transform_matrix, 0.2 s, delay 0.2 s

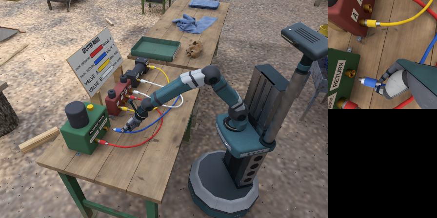R 730 -67 887, 85 27 -45, -30 -44 -84, 1, tips 15 35 124, 16 58 125, 7 45 63. Base. Camera 715 839 1872, -18 -71 -68, -97 24 0
matrix: 0.423 -0.304 0.854 0.730 -0.855 -0.445 0.265 -0.067 0.299 -0.842 -0.448 0.887; gripper: 0.001; thumb: 0.015 0.035 0.124; index: 0.016 0.058 0.125; middle: 0.007 0.045 0.063
base: 0.000 0.000 0.000

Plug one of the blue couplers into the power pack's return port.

matrix: 0.415 -0.311 0.855 0.741 -0.860 -0.441 0.258 -0.075 0.296 -0.842 -0.450 0.878; gripper: 0.000; thumb: 0.018 0.066 0.110; index: 0.022 0.027 0.110; middle: 0.007 0.045 0.062
